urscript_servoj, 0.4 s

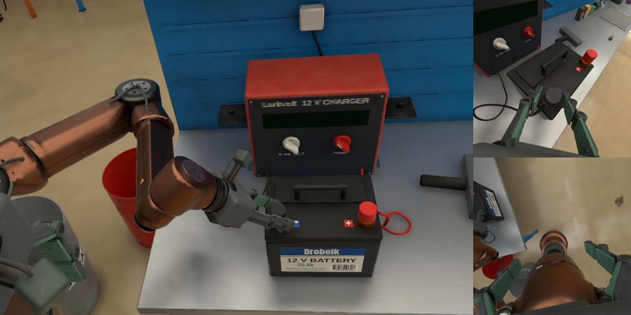R joints 148 59 -103 89 -38 100 -124, 388 -76 1387, 0 0 -100, 0 -100 0, 138. L joints 54 68 -49 135 42 -105 98, 588 327 1059, 57 33 -75, 50 -86 0, 50. Torso joints 410. Camera 621 -217 1785, -13 69 -71, 99 7 -11
servoj([2.5769, 1.0305, -1.8022, 1.5557, -0.6657, 1.7448, -2.1720]) # right
rq_move(0) # right
servoj([0.9447, 1.1859, -0.8570, 2.3599, 0.7406, -1.8283, 1.7138]) # left
rq_move(163) # left
set_torso([0.410])

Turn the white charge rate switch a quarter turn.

servoj([0.9562, 1.1868, -0.8466, 2.3713, 0.7602, -1.8459, 1.7173]) # left
rq_move(151) # left
